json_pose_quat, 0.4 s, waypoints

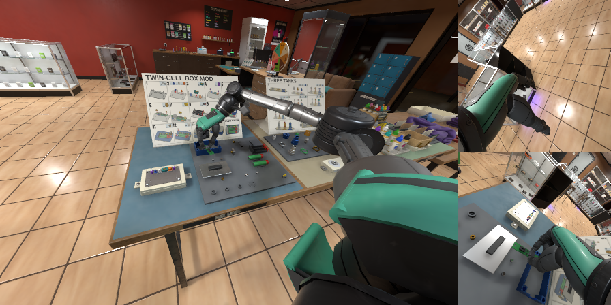R 543 -331 68, 1 5 -100, 27 96 5, 1, tips 15 35 124, 16 58 125, 6 45 63, -10 43 57, -22 42 52. L 477 359 298, 0 0 -100, -85 -53 0, 96, tips 15 12 123, 21 -106 124, 4 -106 125, -13 -107 122, -28 -104 102. Base. Head -40 30. Camera 131 -59 399, 58 -56 -59, -64 -76 9
{"right": {"position": [0.543, -0.331, 0.068], "rotation": [0.002, 0.134, 0.991, 0.025], "gripper": 0.001, "thumb": [0.015, 0.035, 0.124], "index": [0.016, 0.058, 0.125], "middle": [0.006, 0.045, 0.063], "ring": [-0.010, 0.043, 0.057], "little": [-0.022, 0.042, 0.052]}, "left": {"position": [0.477, 0.359, 0.298], "rotation": [0.001, -0.875, 0.485, -0.001], "gripper": 0.096, "thumb": [0.015, 0.012, 0.123], "index": [0.021, -0.106, 0.124], "middle": [0.004, -0.106, 0.125], "ring": [-0.013, -0.107, 0.122], "little": [-0.028, -0.104, 0.102]}, "base": [0.000, 0.000, 0.000], "head": [-0.704, 0.522]}

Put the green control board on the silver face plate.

{"right": {"position": [0.546, -0.267, 0.071], "rotation": [-0.007, -0.129, 0.991, 0.026], "gripper": 0.000, "thumb": [0.017, 0.046, 0.120], "index": [0.018, 0.047, 0.121], "middle": [0.006, 0.044, 0.063]}, "left": {"position": [0.477, 0.360, 0.297]}}
